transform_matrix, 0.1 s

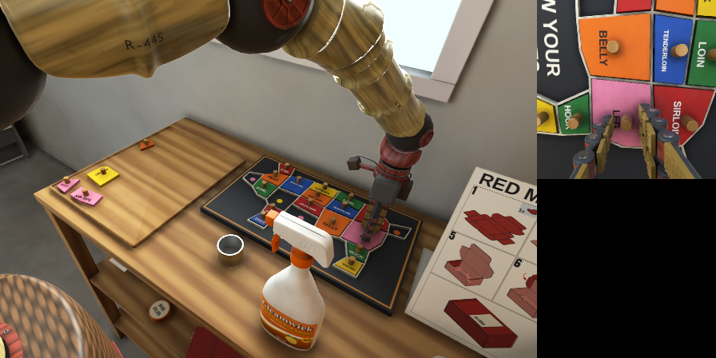R 765 -142 905, 0 0 -100, 96 29 0, 31. Base. Camera 216 -310 1450, 57 54 -63, 72 -69 6
matrix: -0.288 0.958 0.003 0.765 0.958 0.288 -0.002 -0.142 -0.002 0.002 -1.000 0.905; gripper: 0.031
base: 0.000 0.000 0.000

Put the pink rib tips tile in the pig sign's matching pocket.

matrix: -0.288 0.958 0.004 0.763 0.958 0.288 -0.002 -0.142 -0.003 0.003 -1.000 0.915; gripper: 0.034
